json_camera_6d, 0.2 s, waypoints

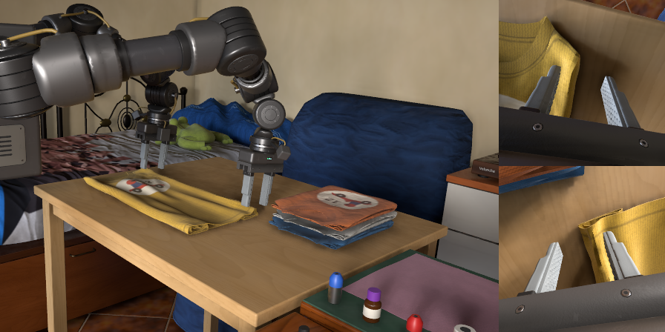R 13 82 1241, -15 98 14, -71 0 -71, 50. L -282 -5 1525, -15 98 15, 71 1 70, 50. Base. Camera 1193, 5 -97 -24
{"right": {"position": [0.013, 0.082, 1.241], "rotation": [0.691, 0.208, -0.693, -0.707, -0.004, -0.707], "gripper": 0.050}, "left": {"position": [-0.282, -0.005, 1.525], "rotation": [-0.687, -0.211, 0.695, 0.710, 0.005, 0.704], "gripper": 0.050}, "base": [0.000, 0.000, 0.000]}

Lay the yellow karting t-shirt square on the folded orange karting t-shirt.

{"right": {"position": [0.018, 0.073, 1.244], "rotation": [0.690, 0.208, -0.693, -0.712, 0.026, -0.702], "gripper": 0.050}, "left": {"position": [-0.277, -0.014, 1.527], "rotation": [-0.687, -0.211, 0.695, 0.715, -0.025, 0.699], "gripper": 0.050}, "base": [0.000, 0.000, 0.000]}
